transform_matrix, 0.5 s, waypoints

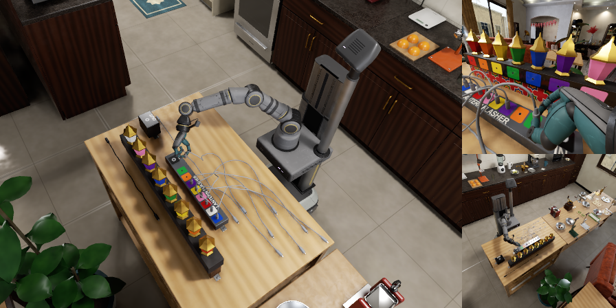R 610 -103 104, -6 63 -77, 100 8 -1, 3, tips 15 27 90, 15 49 92, 6 37 53. Base. Camera 1064 779 1444, -38 -46 -80, -82 58 5
matrix: -0.057 0.997 -0.059 0.610 0.770 0.082 0.633 -0.103 0.636 -0.010 -0.772 0.104; gripper: 0.003; thumb: 0.015 0.027 0.090; index: 0.015 0.049 0.092; middle: 0.006 0.037 0.053
base: 0.000 0.000 0.000

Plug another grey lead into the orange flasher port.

matrix: -0.051 0.997 -0.060 0.641 0.649 0.078 0.757 -0.041 0.759 0.000 -0.651 0.076; gripper: 0.000; thumb: 0.015 0.033 0.088; index: 0.016 0.044 0.090; middle: 0.006 0.037 0.054
